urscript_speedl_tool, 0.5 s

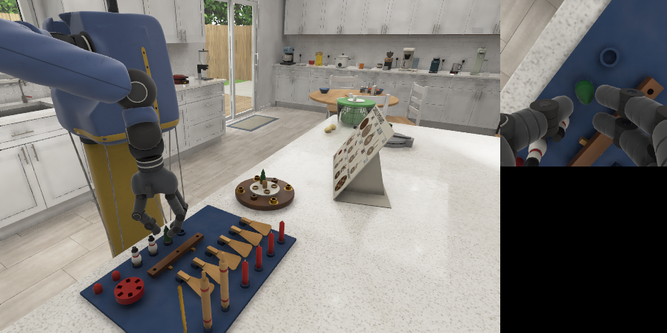R -227 462 620, 4 100 2, 100 -4 4, 20, tips 0 -22 176, 15 21 178, -15 21 178. Base. Camera 530, 0 42 91, 100 0 0

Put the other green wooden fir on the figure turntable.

speedl(in_tool([0.000, -0.001, 0.015, 0.00, 0.00, 0.00]), a=5)
rq_move(228)
set_thumb([0.000, -0.002, 0.001])
set_index([0.000, 0.000, 0.000])
set_middle([0.000, 0.002, 0.001])
set_base([0.000, 0.000, 0.000])
